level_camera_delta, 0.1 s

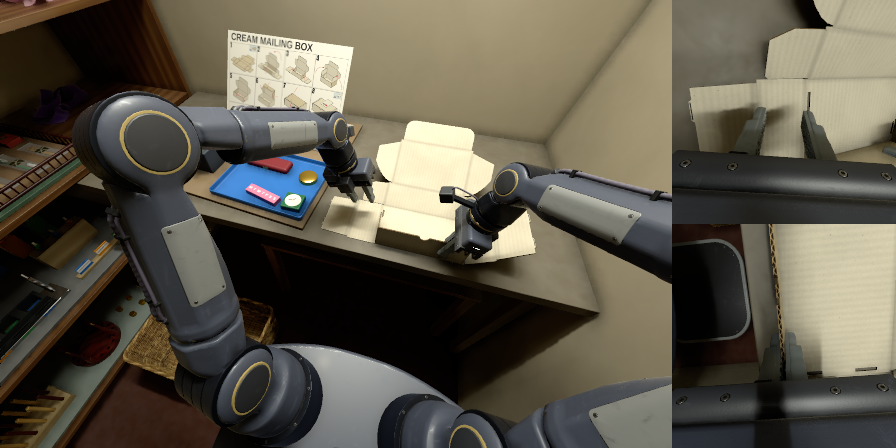R 249 506 319, -24 97 7, 28 0 96, 3. L 69 490 470, 41 91 7, 87 -36 -34, 38. Base. Head 16 52. Camera 546, 0 79 62, 100 0 0

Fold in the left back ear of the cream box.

R500503500500500501497 L515512548504502486500 B500500500
